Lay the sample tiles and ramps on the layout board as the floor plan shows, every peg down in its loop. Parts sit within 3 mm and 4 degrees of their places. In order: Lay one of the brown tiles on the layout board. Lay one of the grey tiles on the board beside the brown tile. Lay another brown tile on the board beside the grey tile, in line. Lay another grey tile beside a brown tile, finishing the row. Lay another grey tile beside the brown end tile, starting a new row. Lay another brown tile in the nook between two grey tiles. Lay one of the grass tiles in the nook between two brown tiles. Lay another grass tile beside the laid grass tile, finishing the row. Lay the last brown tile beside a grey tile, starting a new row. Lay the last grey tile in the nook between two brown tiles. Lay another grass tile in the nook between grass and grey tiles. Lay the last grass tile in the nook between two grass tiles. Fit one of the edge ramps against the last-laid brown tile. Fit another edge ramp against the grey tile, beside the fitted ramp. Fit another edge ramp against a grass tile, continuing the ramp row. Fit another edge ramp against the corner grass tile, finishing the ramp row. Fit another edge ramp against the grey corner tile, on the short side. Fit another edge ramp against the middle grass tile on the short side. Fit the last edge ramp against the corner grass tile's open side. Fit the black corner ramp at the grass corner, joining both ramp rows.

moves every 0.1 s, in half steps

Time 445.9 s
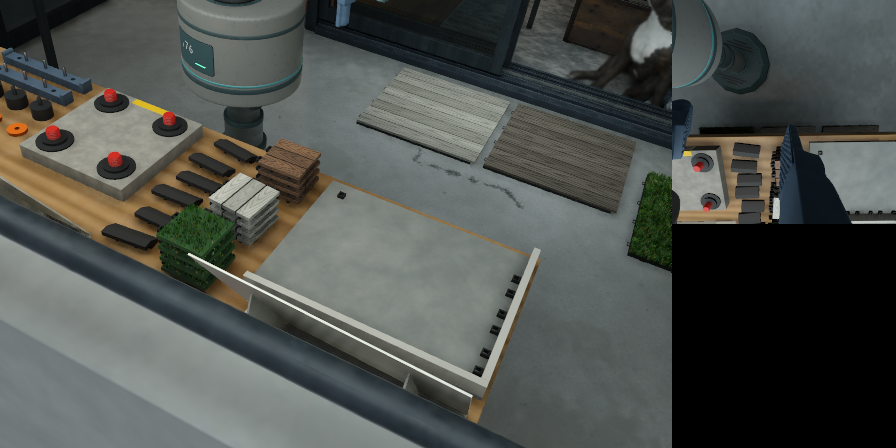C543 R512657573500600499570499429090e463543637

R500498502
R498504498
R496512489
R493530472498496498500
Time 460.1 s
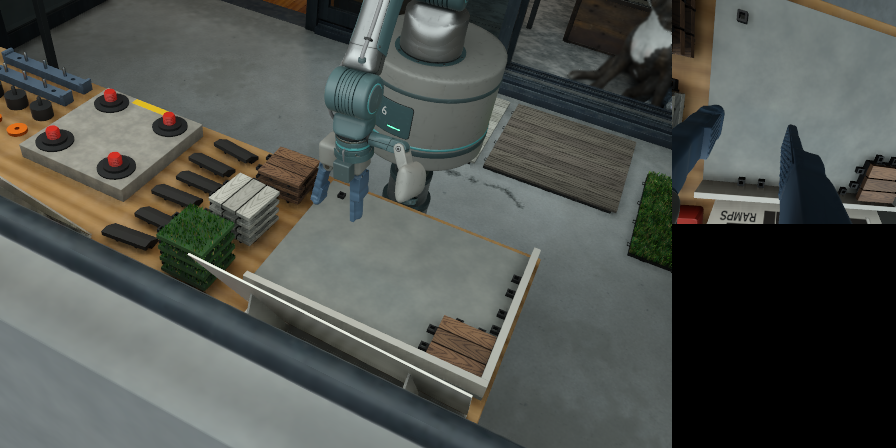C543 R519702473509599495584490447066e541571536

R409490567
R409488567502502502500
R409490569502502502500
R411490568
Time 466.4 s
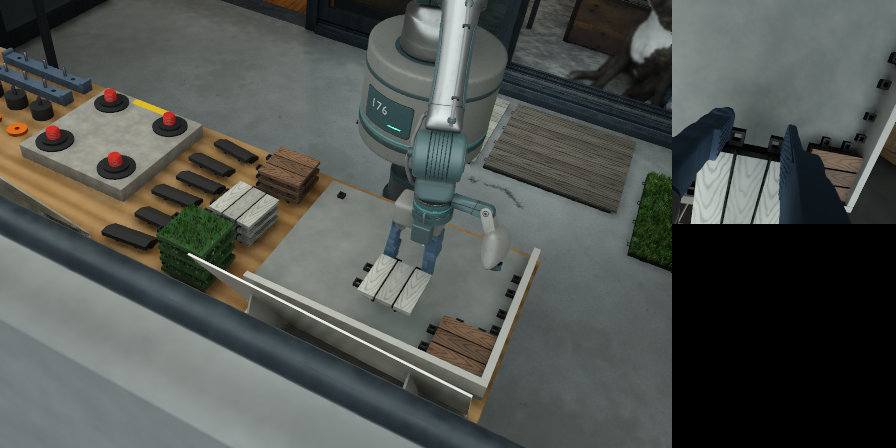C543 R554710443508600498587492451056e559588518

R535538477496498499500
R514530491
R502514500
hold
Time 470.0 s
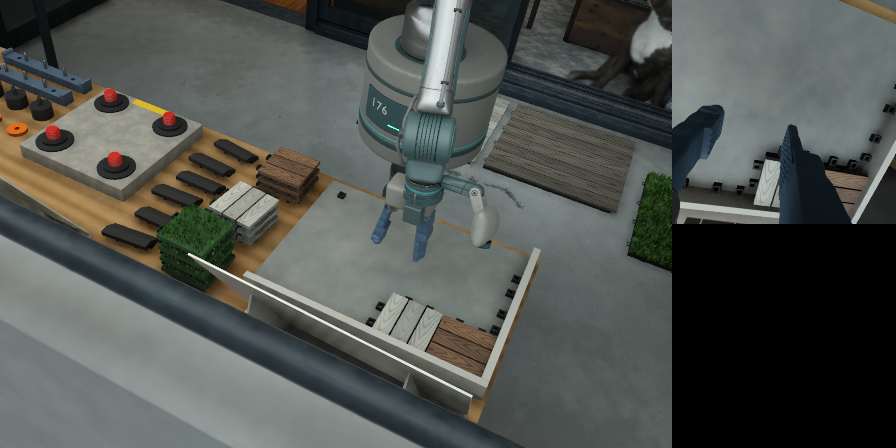C543 R549709458508600496587491451066e556578526

R441488598
R441490598502498500500
R443490599
R443492599
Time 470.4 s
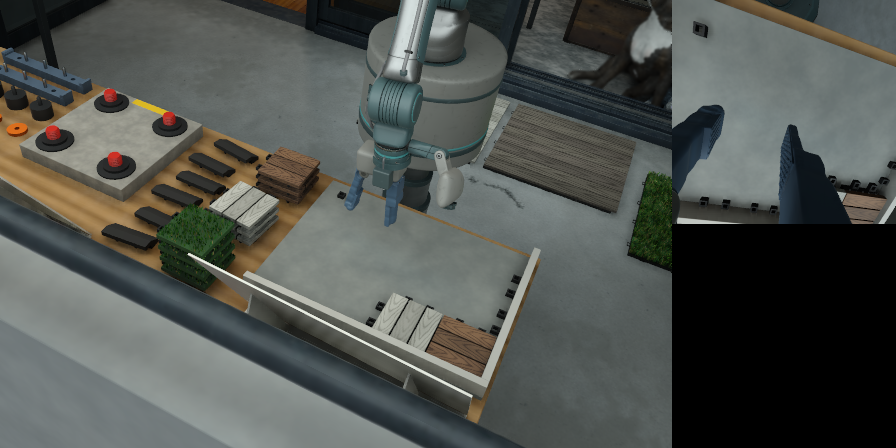C543 R537708478508600496587491452066e549569536

R441492598
R441492598
R443490599502498502500
R443490599
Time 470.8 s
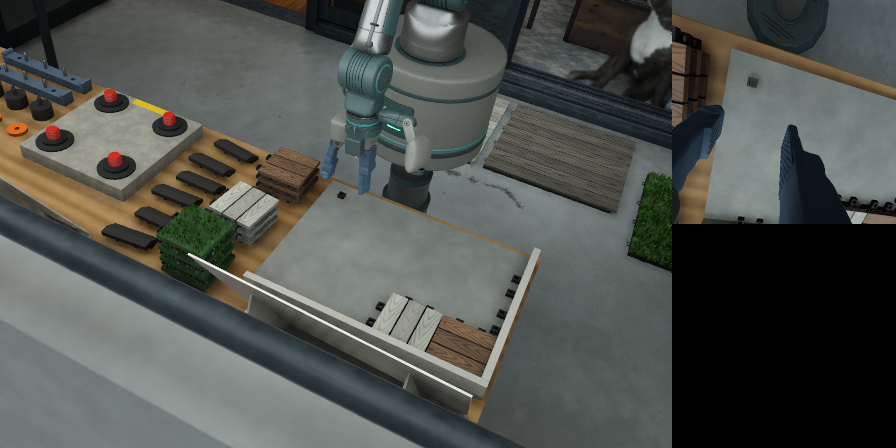C543 R525706498508600496588491453066e542562546

R443490599
R441492598
R442492596502498500500
R445492591
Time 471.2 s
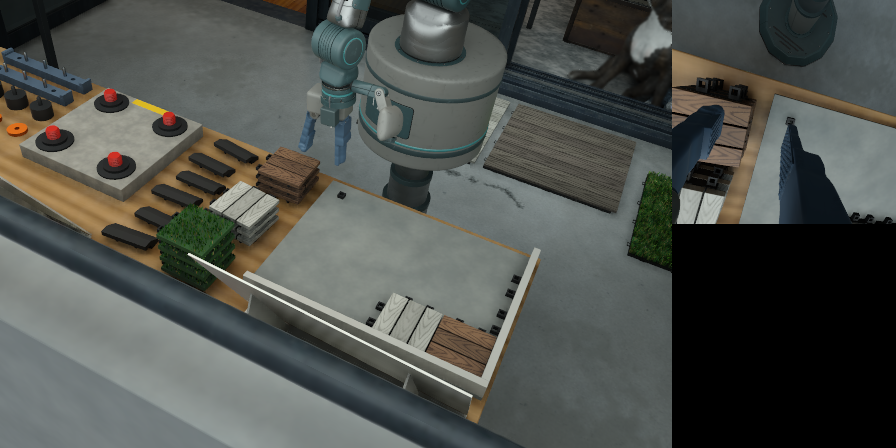C543 R513705519508600496588491454066e535558557

R451494582
R466504558
R481510535
R493508513
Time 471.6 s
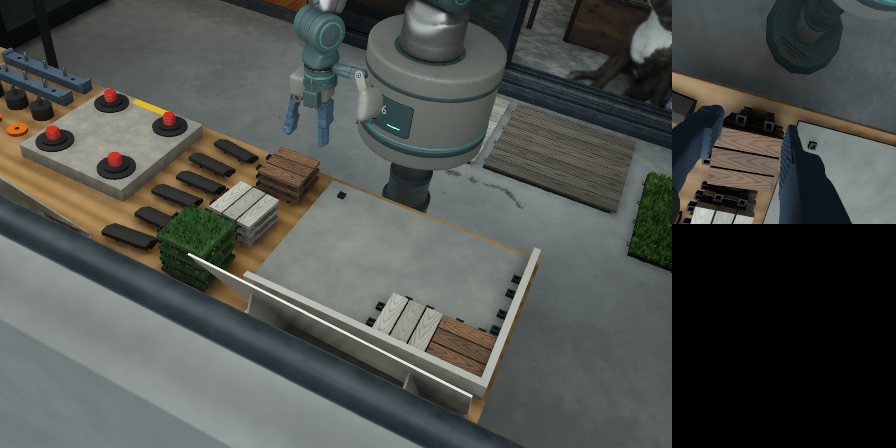C543 R505706531508600496588491454066e530557563

R499502504
hold
hold
hold
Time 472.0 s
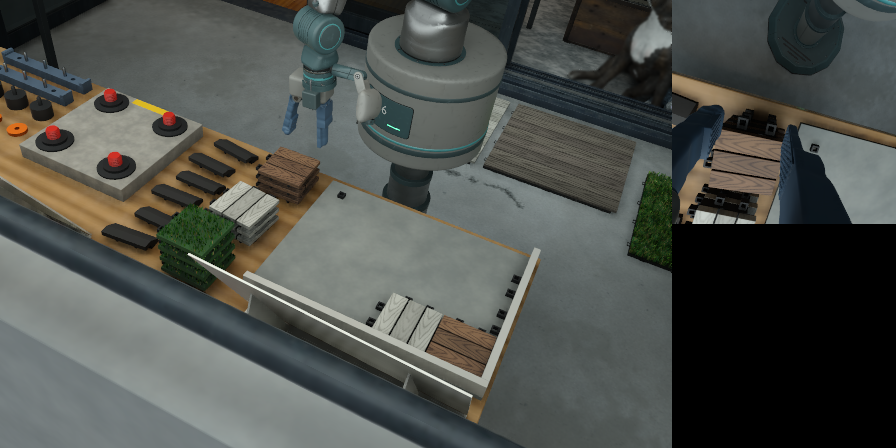C543 R505706532507600497588492454066e529557563

hold
R502500500
hold
R502498500
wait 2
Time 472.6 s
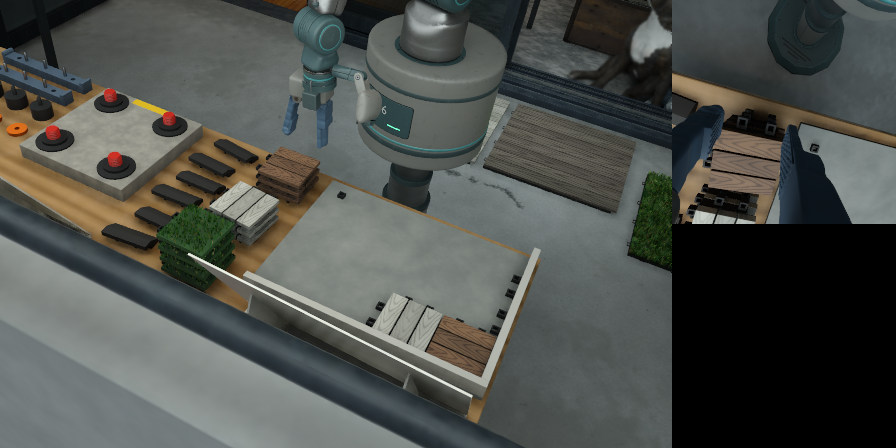C543 R505706532507600497588492454066e529557563

R500510500
R498524502498500500500
R496540501
R496548501
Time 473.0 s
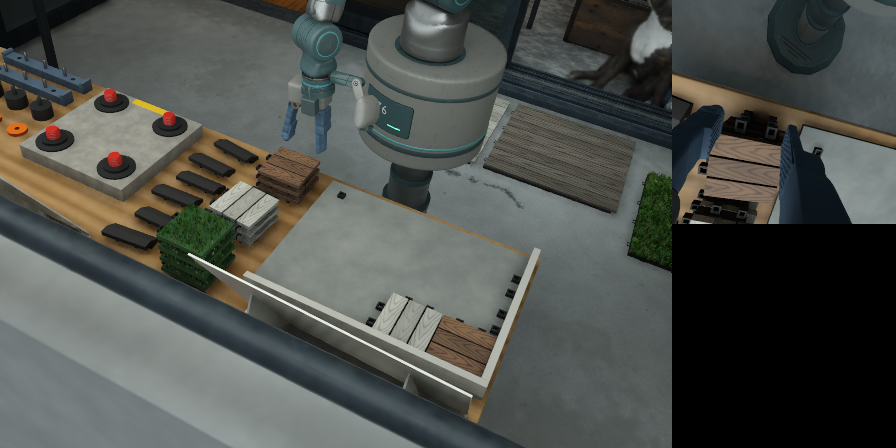C543 R504711531507600496588492454066e526560560

R498542502
R498526502
R498512502
R498506502
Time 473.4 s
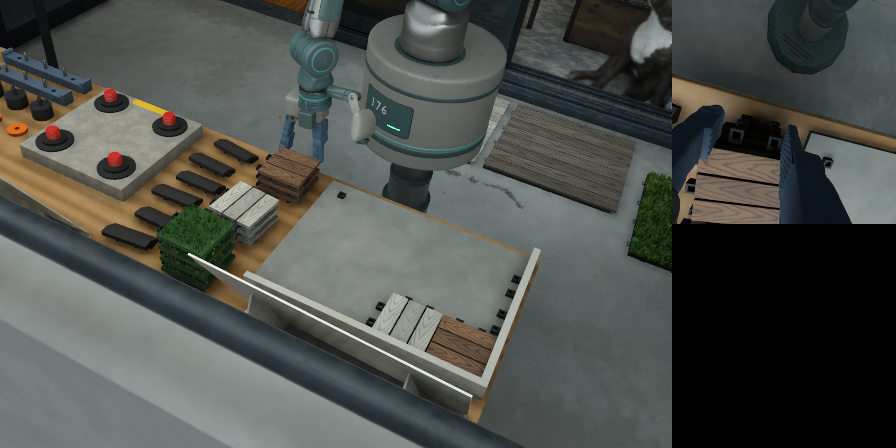C543 R503718531507600496588492454066e522565556

hold
hold
hold
R502498500500500500460
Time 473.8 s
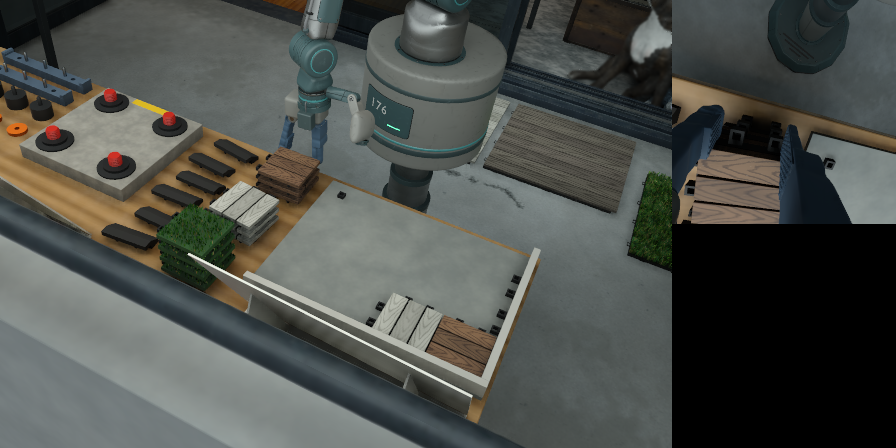C543 R503719531507600496588492454066e521566556

R502498500500500500460
R502498500500500500460
R502498502500500500490
R502498502500500500490
R502498502500500500490
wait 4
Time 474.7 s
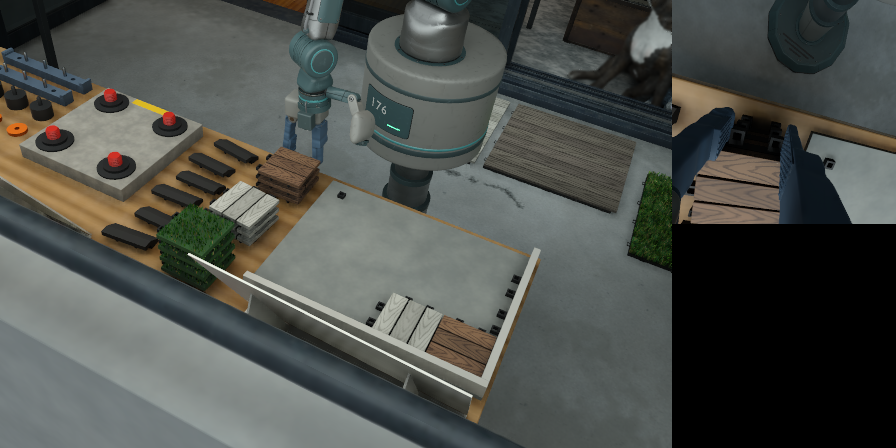C543 R503719531507600496588492454056e521566556

R502484500
R503470496
R510456480
R519450455
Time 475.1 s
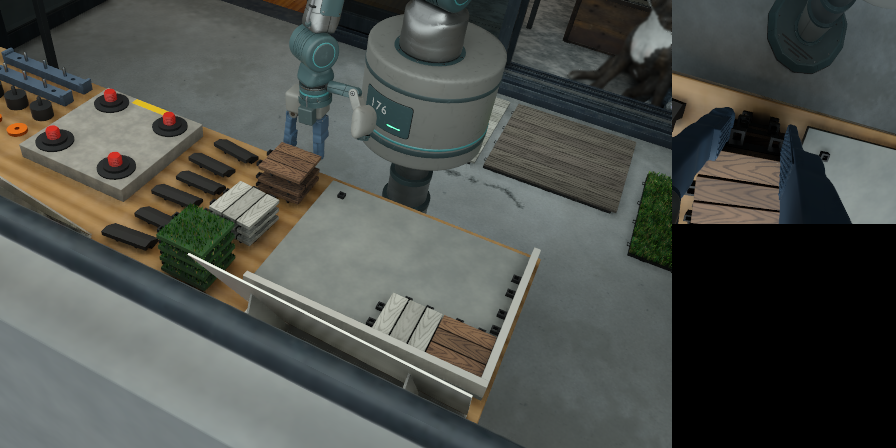C543 R504714530508600496588492454056e525562558

R533460427
R541478408
R545494399
R545502399
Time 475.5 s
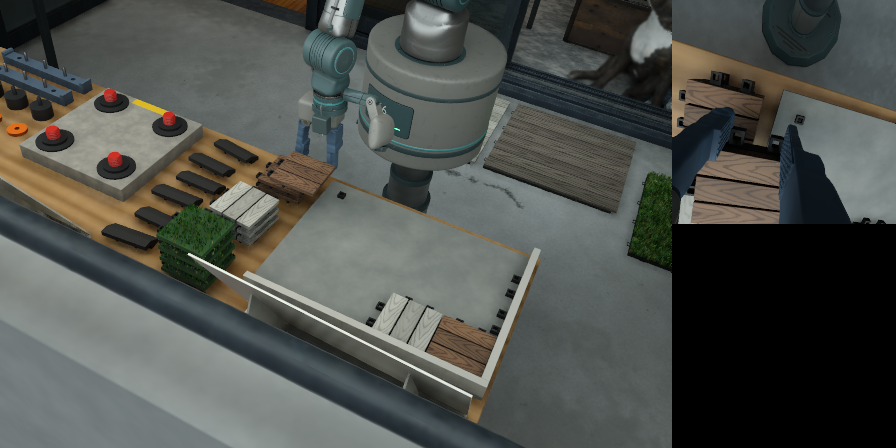C543 R511709512507600497588492454056e533562551

R545504399
R543504398496502499500
R543504398
R544506401
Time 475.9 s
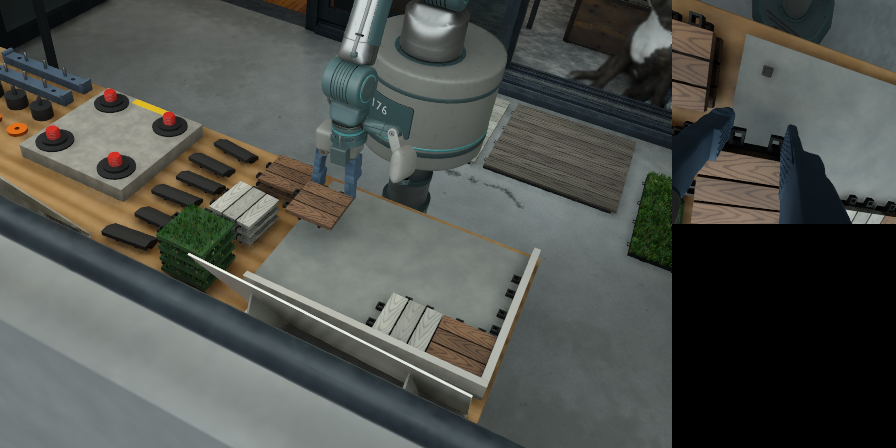C543 R519710493507600497588492453056e539568540

R544506401
R543506398
R543506398
R543506400498502500500
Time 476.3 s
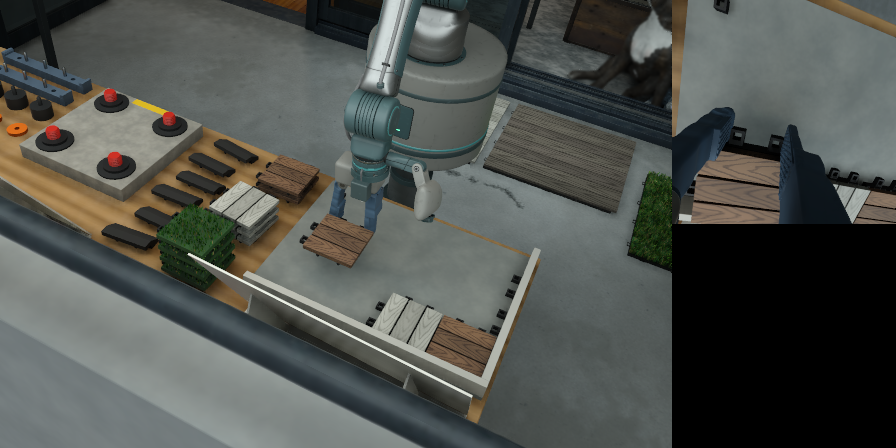C543 R530712469508600497588492453056e545576530

R541508408
R535514419
R523520447
R511520474
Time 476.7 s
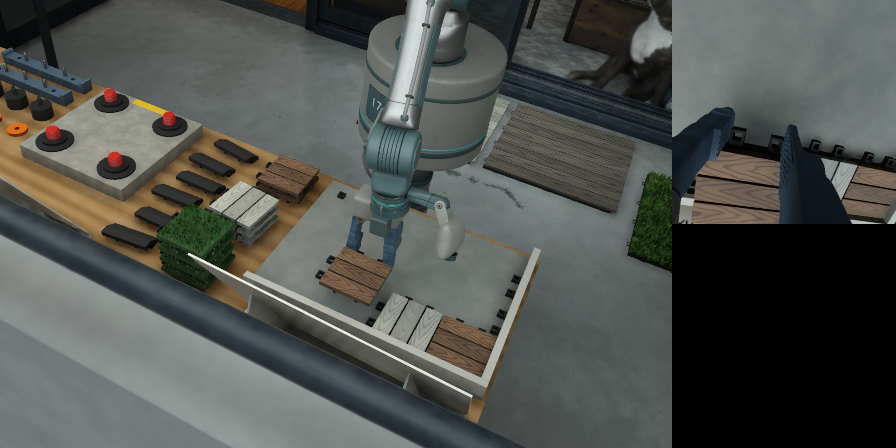C543 R537715452508600497587492452056e549587521

R503512495
hold
R500496502
hold
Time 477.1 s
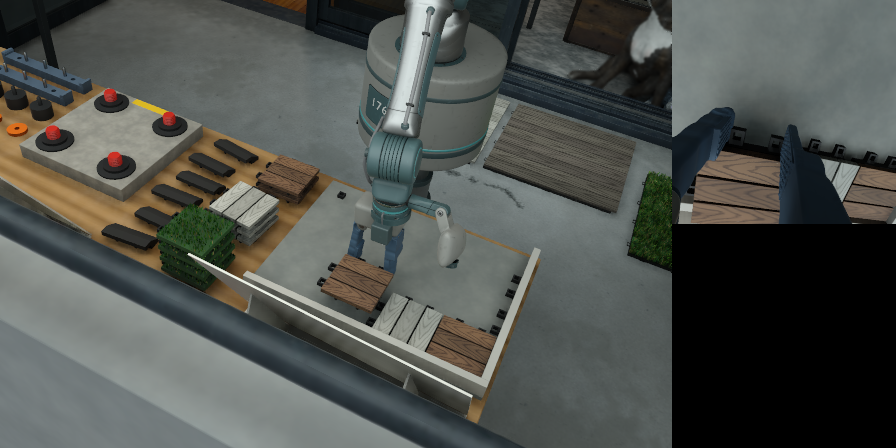C543 R537717450508600496587491452056e549588520

hold
hold
R499496504
R499496504498500502500
hold
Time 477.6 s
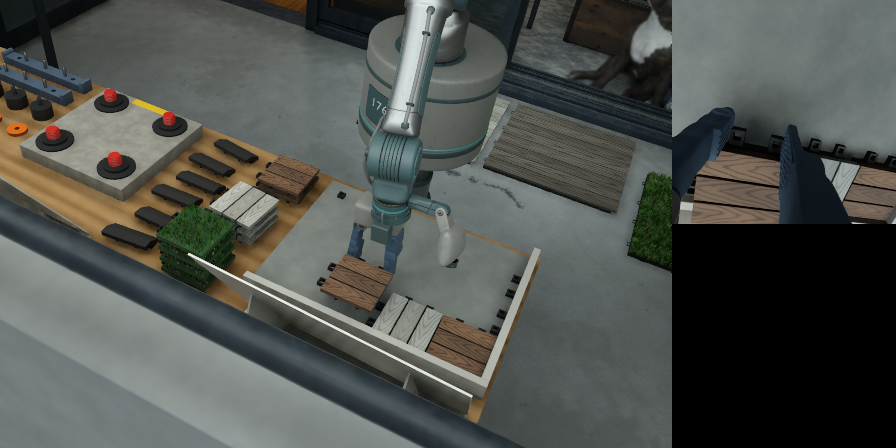C543 R537717450508600496587491452056e549588520

R499496504
R499496504
hold
R500500500
R501508496500500500500
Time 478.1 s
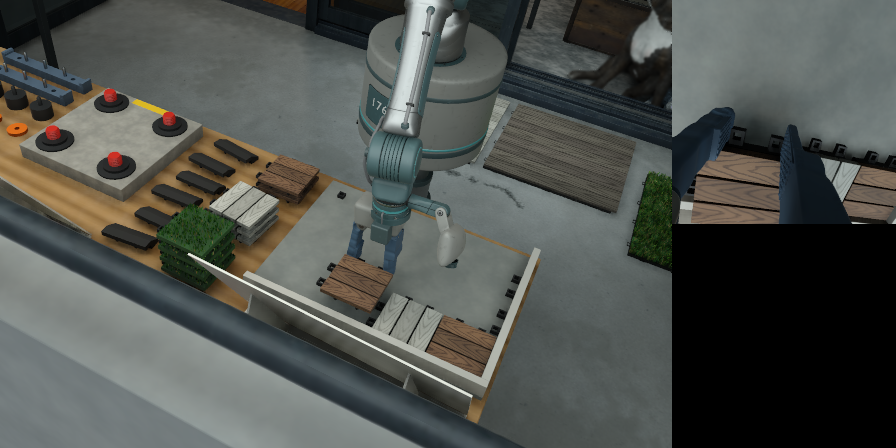C543 R537717450508600496587491452056e549588520

R504520493
R504528489
R504528493
R501520496498502500500
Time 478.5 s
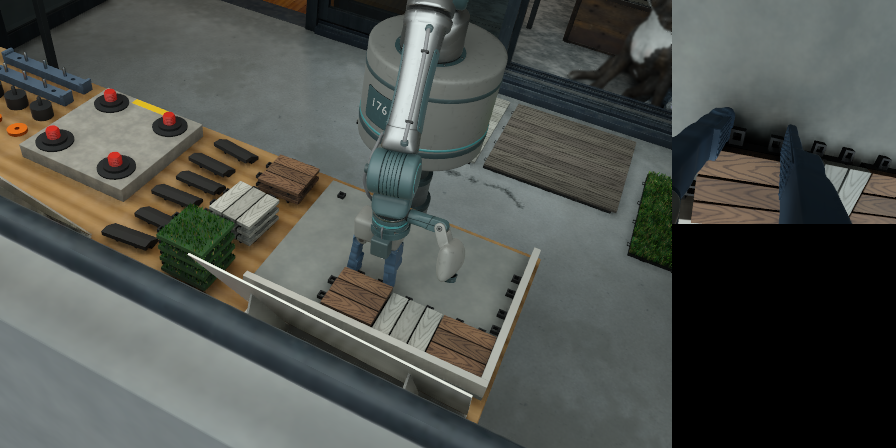C543 R538724448508600496587491452056e549593517

R500510500
R500506502
R501502504500500500510
R501500504
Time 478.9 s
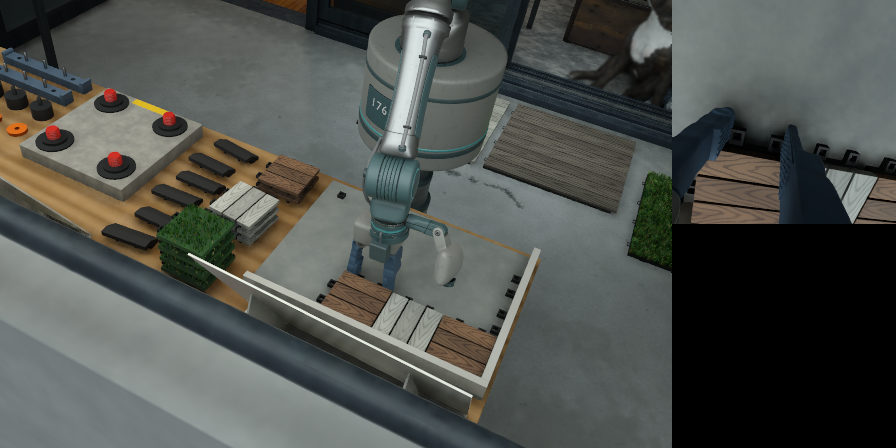C543 R538725448508600496587491451056e549595516

hold
hold
hold
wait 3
R503484505
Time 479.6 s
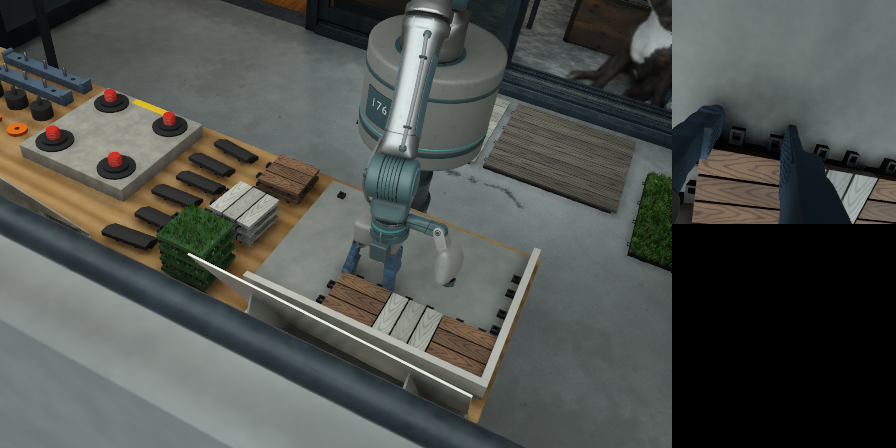C543 R538725448508600496587491451066e549595516

R503470507
R493448515
R478434526
R454436546500502500500
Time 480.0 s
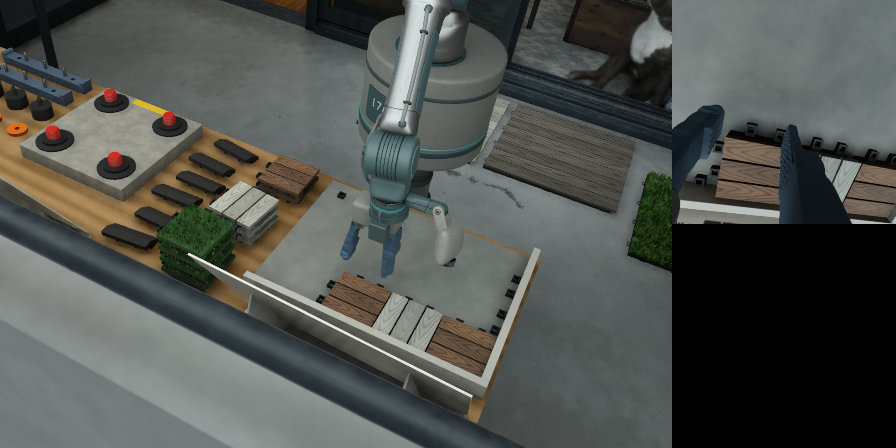C543 R535715451508600496587491451066e549588520

R434450562
R422466572502504500500
R419476576502504500500
R418484575502504500500
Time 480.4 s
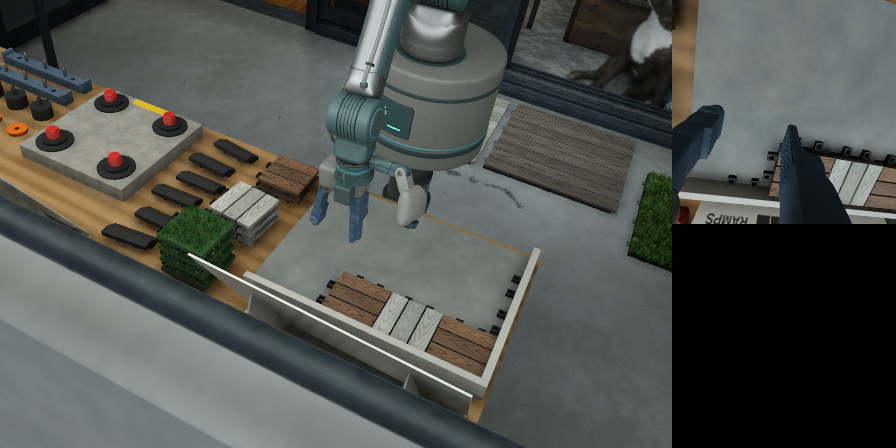C543 R521709464508600496586491449066e541578530

R417486577500504500500
R419488578500504502500
R419488578502504502500
R419488576502504500500
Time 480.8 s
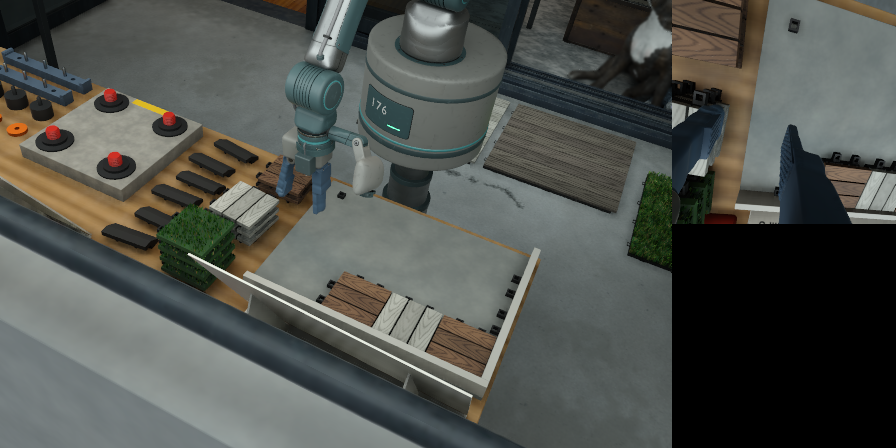C543 R502707482507600495584491447066e532573539

R418488575502504500500
R422490572
R432492564500502502500
R454500546
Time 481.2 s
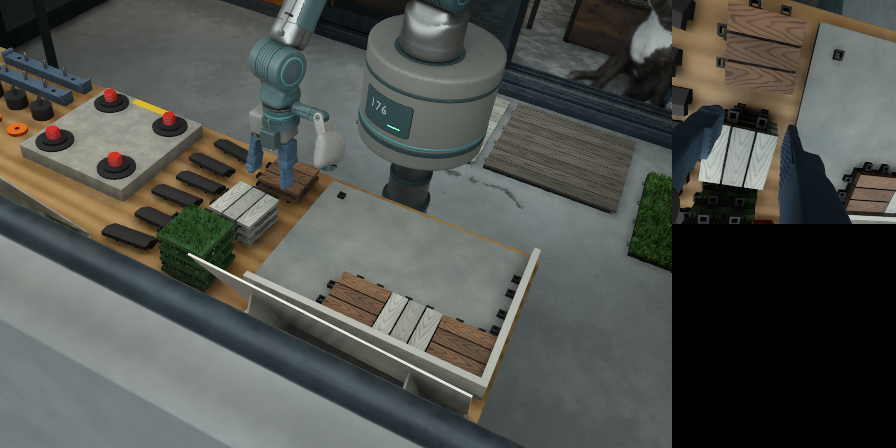C543 R486705496507600495583491445066e523571547

R474508527
R492508511
hold
hold
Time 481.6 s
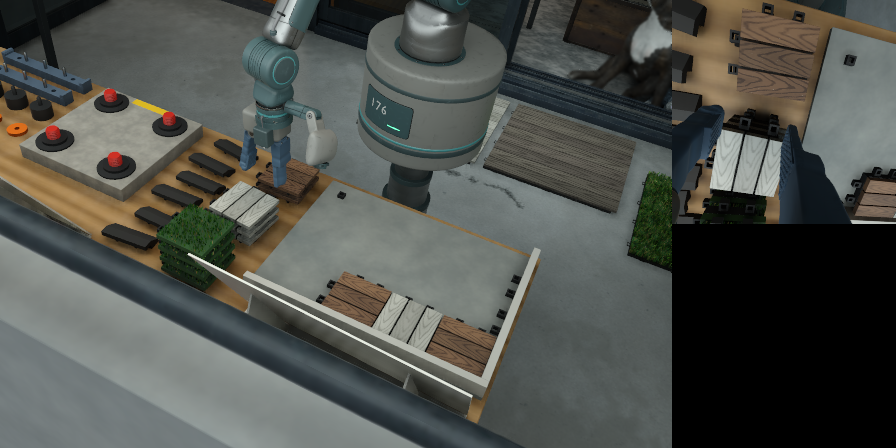C543 R484707498507600495583491445066e521571548

hold
R500498502
hold
hold
R502498500
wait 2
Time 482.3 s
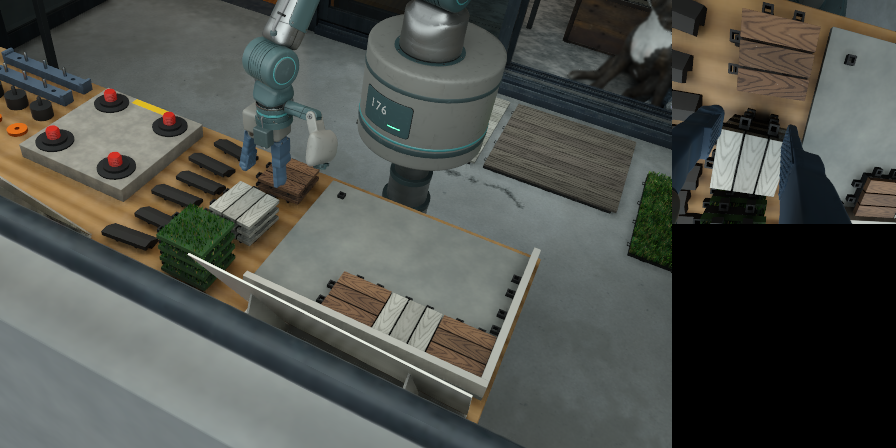C543 R484707498507600495583492445066e521571548

hold
R500508502
R500520500
R502538500
R502546500500502500500
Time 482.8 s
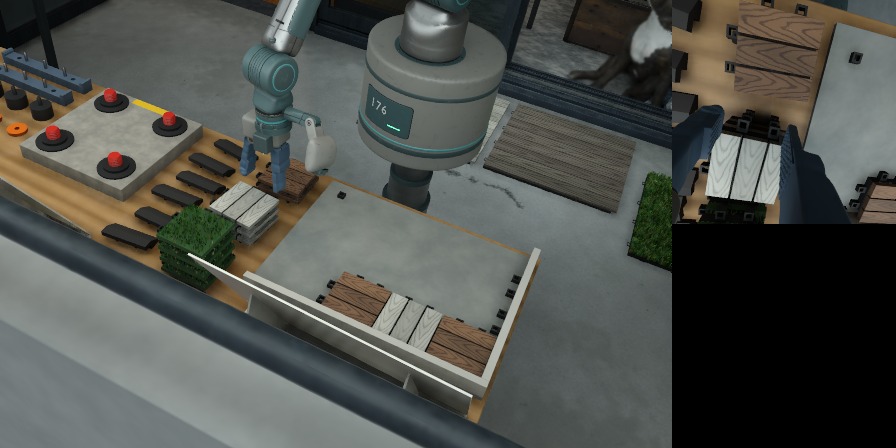C543 R484710498507600495583492445066e520574546

R502540502
R500524502
R498512502
R498506502
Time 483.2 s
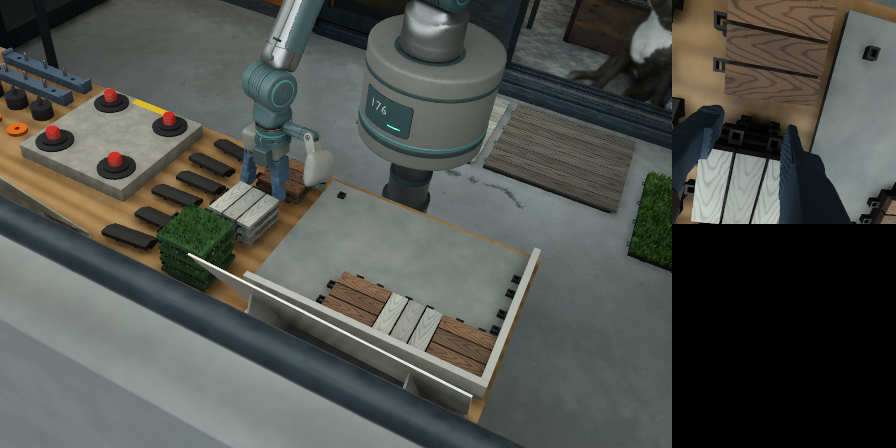C543 R484718498507600495583492444066e517578544

hold
R500498502
R500496502500500500460
R500498502500500500460
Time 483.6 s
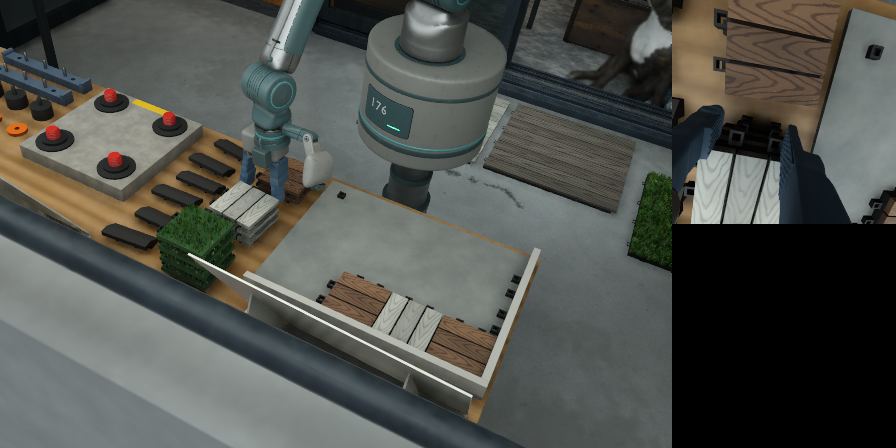C543 R484718498507600495583492444064e517579544

R502498500500500500460
R502498500500500500490
R502498502500500500490
R502498502500500500490
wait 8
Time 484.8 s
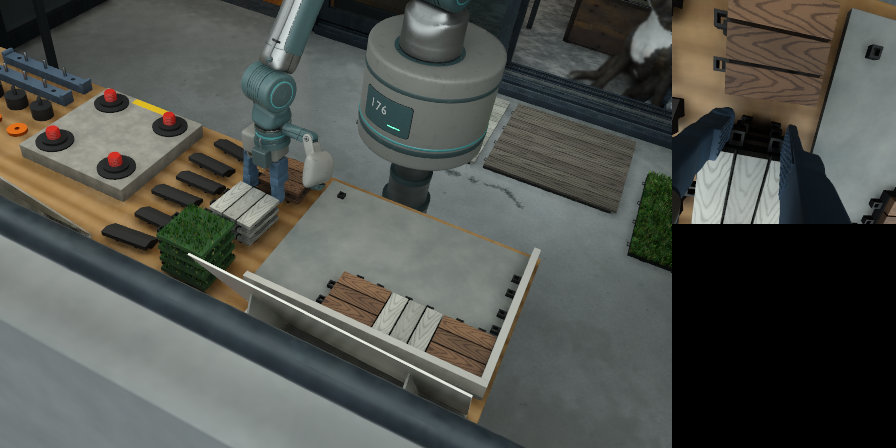C543 R484718498507600496583492444056e517579544

R502484502
R504468501
R507440493
R516420483500498500500
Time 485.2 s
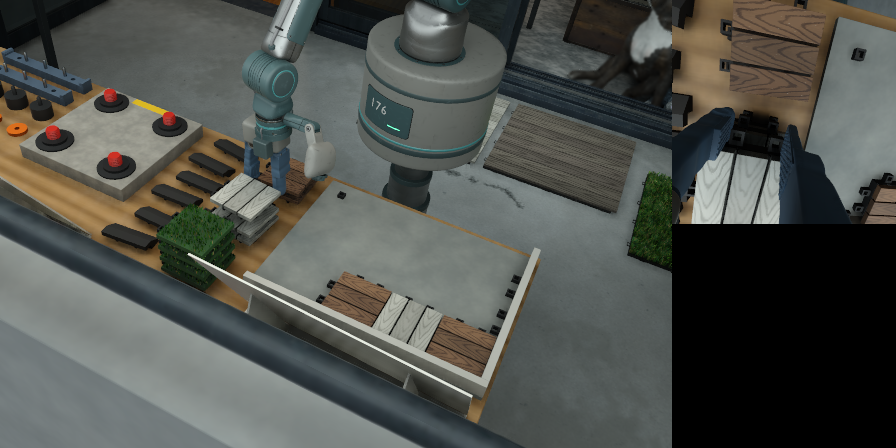C543 R485710497507600496583492444056e519575546

R534416464500496500500
R550428445500496500500
R563450429500496500500
R569470420500494500500
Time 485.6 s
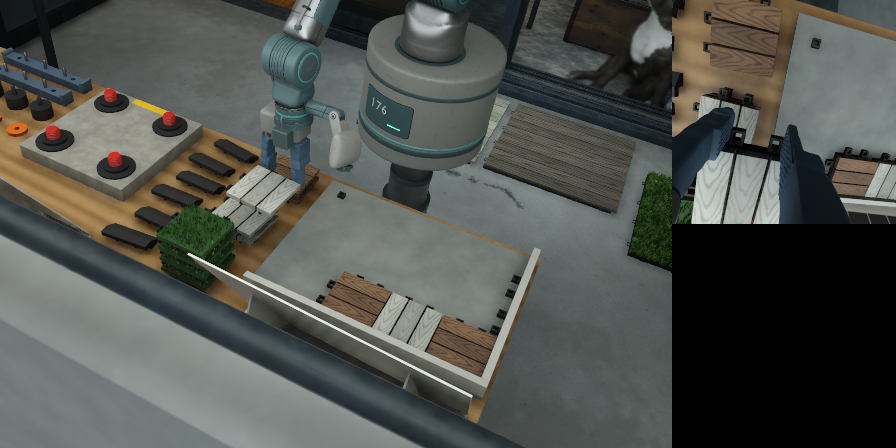C543 R496697484507600496584492447056e529569545

R572490417500494500500
R573506421
R568532428498496500500
R558552436498494500500
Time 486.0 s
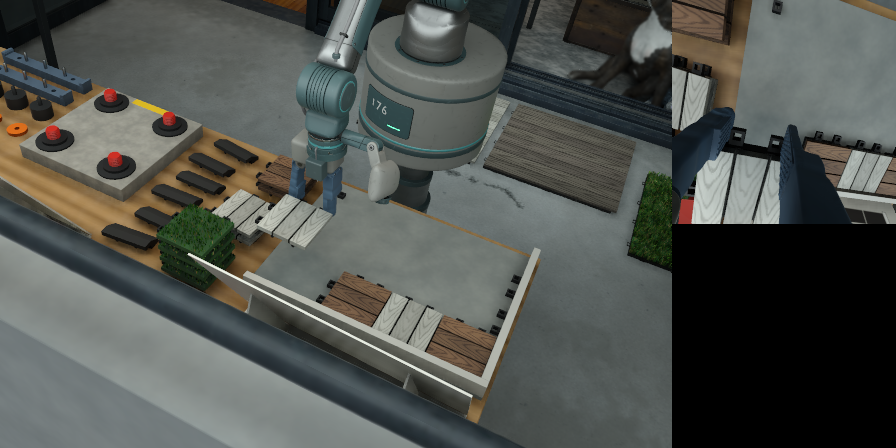C543 R510701467507600498586493450056e536574535

R542572455
R526578475496498499500
R512564492496498499500
R502540500
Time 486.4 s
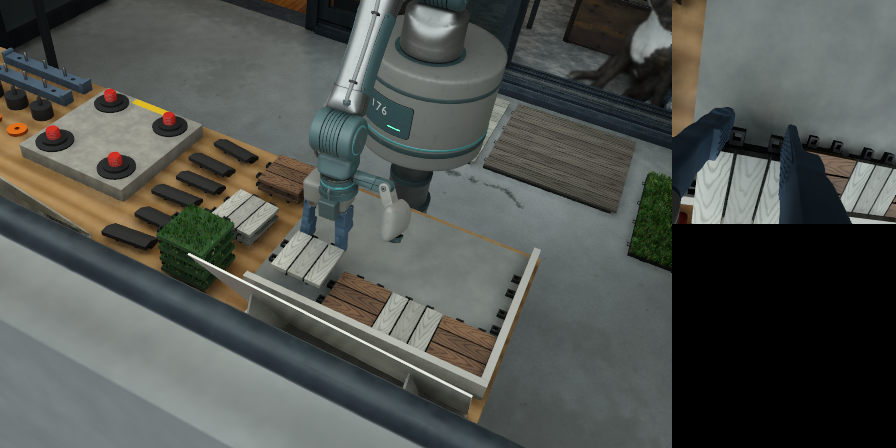C543 R515716462508600497587492452056e537585526

R499516504
hold
hold
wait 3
R498496502
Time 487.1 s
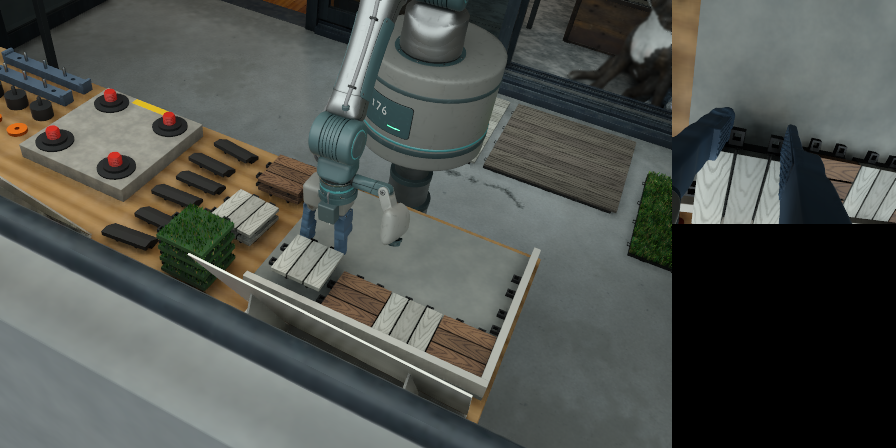C543 R515717462508600497587491452056e536586526

R497496504
hold
hold
hold
R502502498
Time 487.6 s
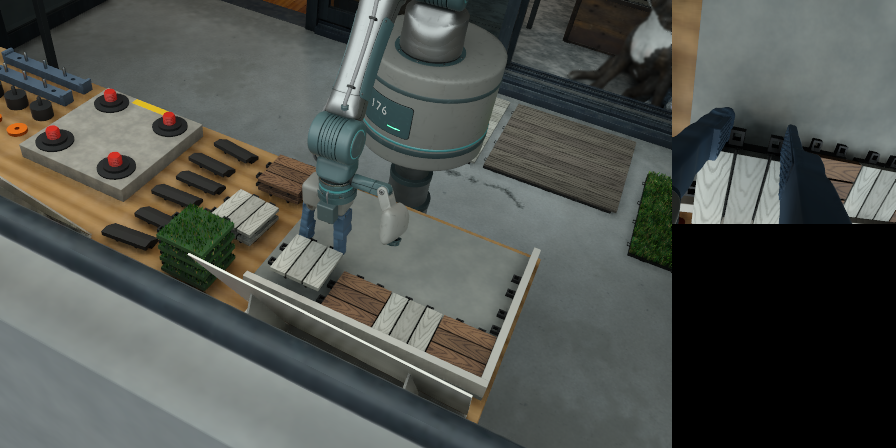C543 R514717462508600497587491452056e536586526

R503512495
R504524491500502502500
R504530491498502502500
R504524493
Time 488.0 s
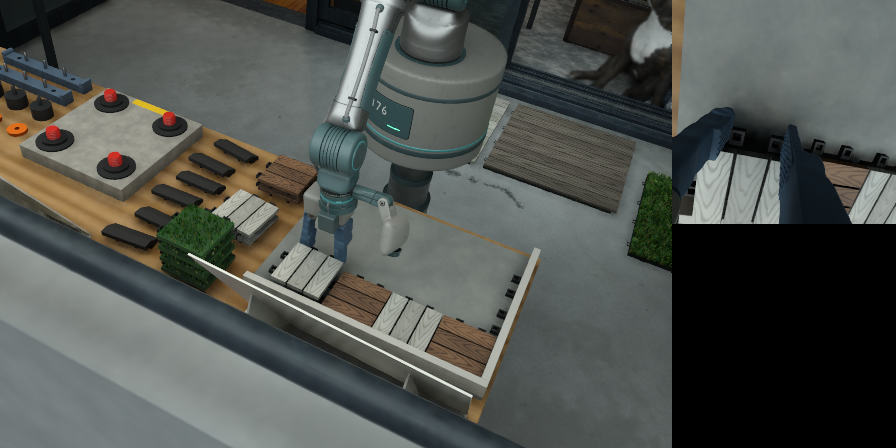C543 R515722460508600497587492451056e536590523

R502514498498500502500
R502506502
R502504502500500500510
R500502502
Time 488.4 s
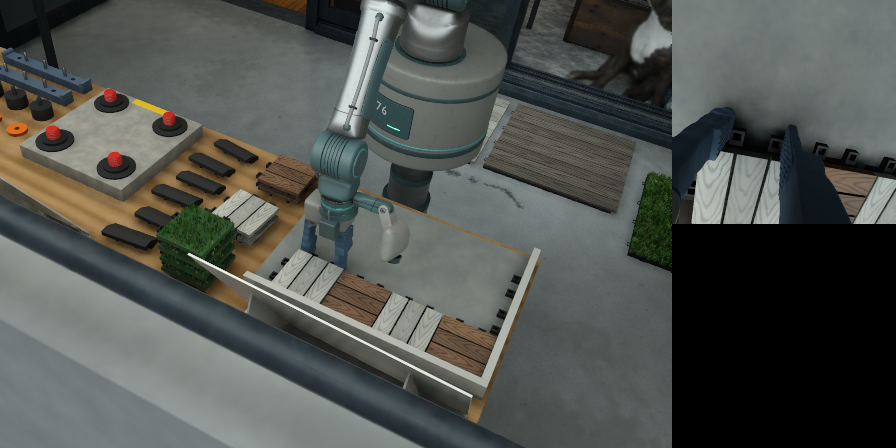C543 R515725459507600496587492451056e536592522

hold
hold
hold
hold
R503484505
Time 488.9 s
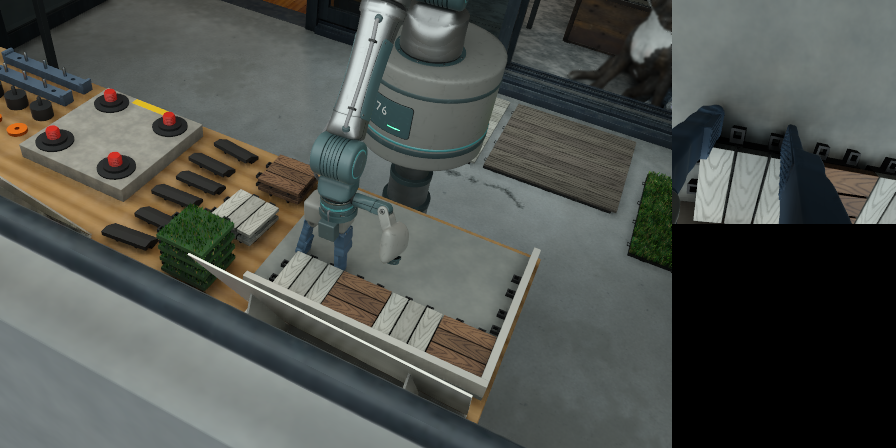C543 R515725459507600496587492451066e536592522

R504470509
R496452518
R482442529500502500500
R460446549498504500500
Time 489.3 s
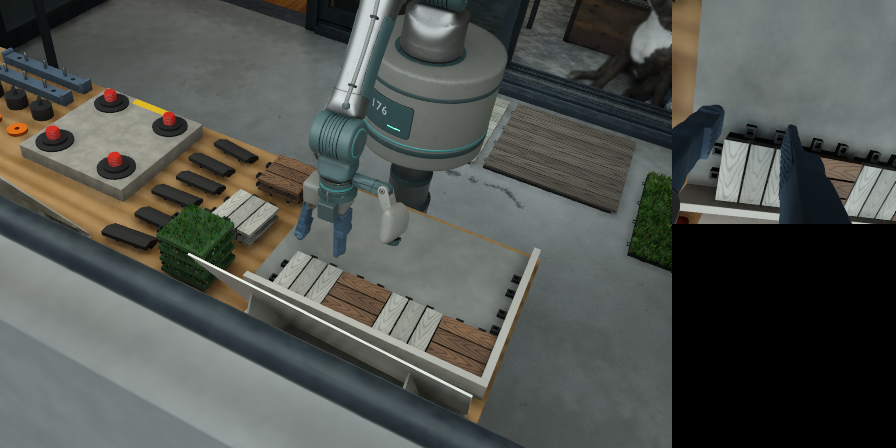C543 R513716463507600496586492450066e536585526

R443460570498504498500
R432474582499504496500
R430482584499506496500
R430488586498506498500
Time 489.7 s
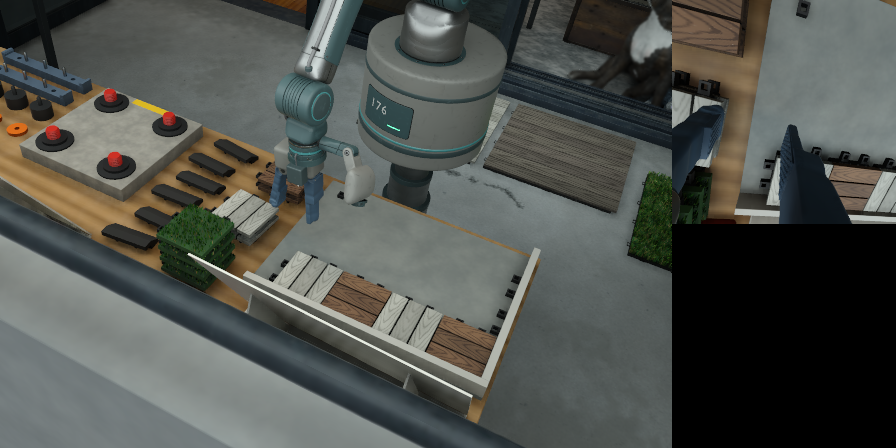C543 R499711480509599494584489447066e529577536

R432488584500506498500
R435490581500504498500
R441494570500504500500
R461502551500502500500
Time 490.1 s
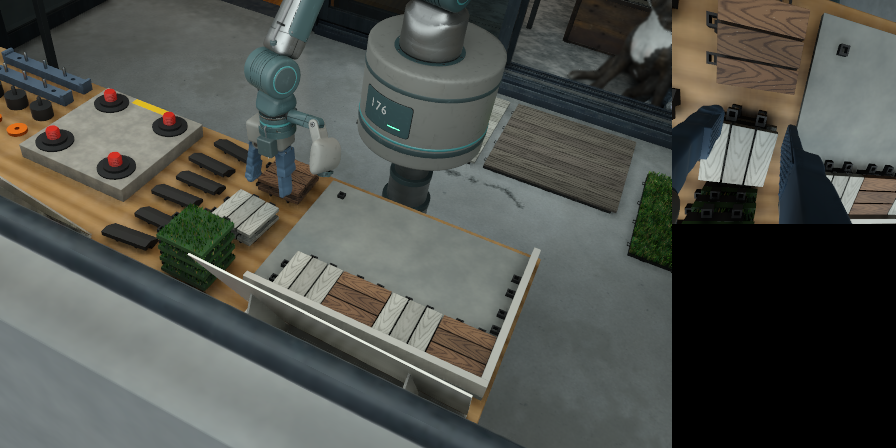C543 R486710496510599493582487445066e521574546

R480508529
R493508513
hold
hold
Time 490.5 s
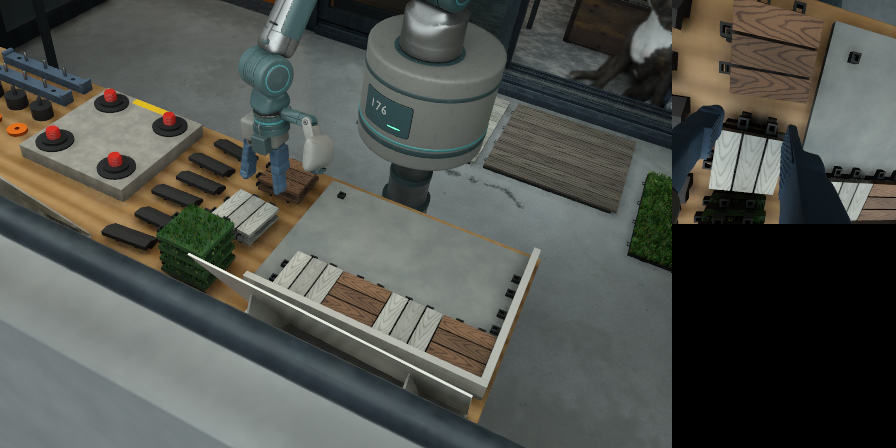C543 R485712498511599493582487445066e518574547

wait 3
R502498500
hold
R502498500
hold
hold
R500508502
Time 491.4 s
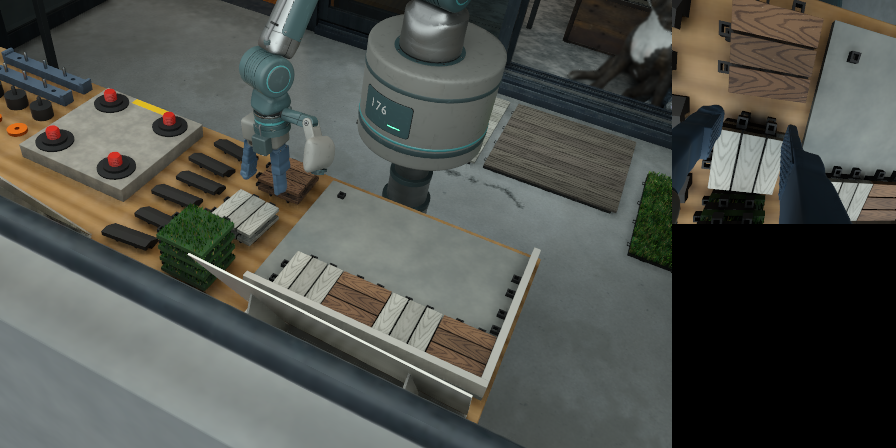C543 R485712498510599493582488445066e519575547

R500522502
R500538502
R500546500
R500538502
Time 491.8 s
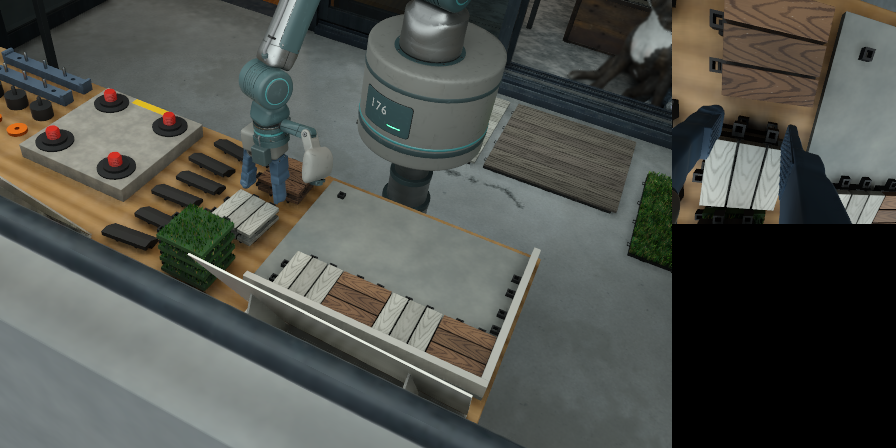C543 R484719498511599493582487445066e516579544

R498524502
R498510502
R498506502
hold
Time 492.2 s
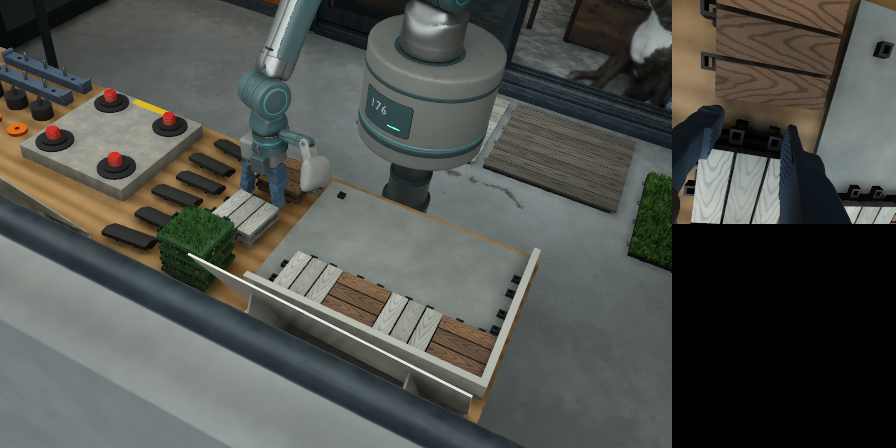C543 R484723498510599493582487445066e514582543

hold
R500496500500500500460
R500498500500500500460
R502498502500500500460
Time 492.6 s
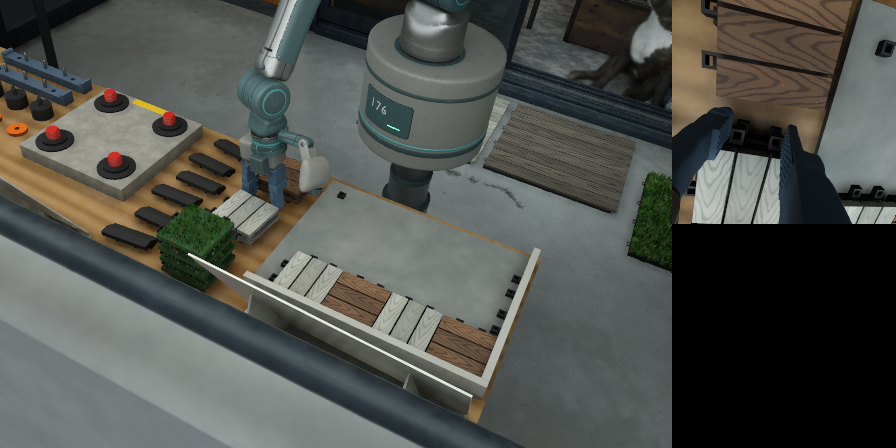C543 R483723498510599493582487445056e514582543

R502500502500500500490
R502500502500500500490
R502498502500500500490
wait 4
R502484500
